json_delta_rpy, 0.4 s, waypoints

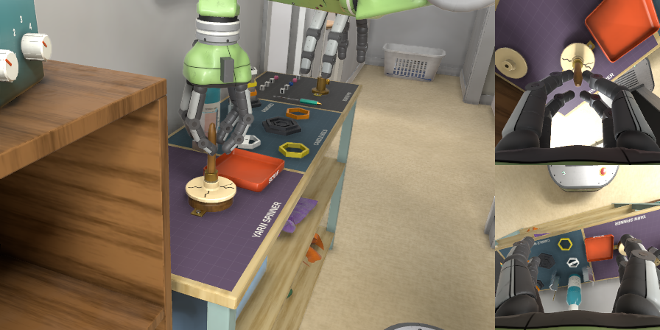R 386 -45 216, 0 0 -100, 0 100 0, 126, tips 18 -74 147, 18 74 147, -18 74 147, -18 -74 147. L 470 176 115, 0 0 -100, -56 -83 0, 11, tips 19 13 148, 18 -13 148, -18 -12 147, -18 12 147. Camera 83 694 386, 48 -76 -43, -83 -56 5

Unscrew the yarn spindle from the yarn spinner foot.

{"right": {"position": {"x": 0.2, "y": 0.2, "z": -0.1}, "rotation": {"roll": 0.0, "pitch": -0.1, "yaw": 0.0}}, "left": {"position": {"x": 1.0, "y": 1.5, "z": 0.1}, "rotation": {"roll": 0.0, "pitch": 0.1, "yaw": -5.2}, "grip": 0.00, "thumb": {"thumb_x": 0.0, "thumb_y": -13.2, "thumb_z": -7.1}, "index": {"index_x": 0.0, "index_y": 19.1, "index_z": -10.2}, "middle": {"middle_x": 0.0, "middle_y": 20.9, "middle_z": -9.9}, "ring": {"ring_x": 0.0, "ring_y": -21.6, "ring_z": -10.9}}}
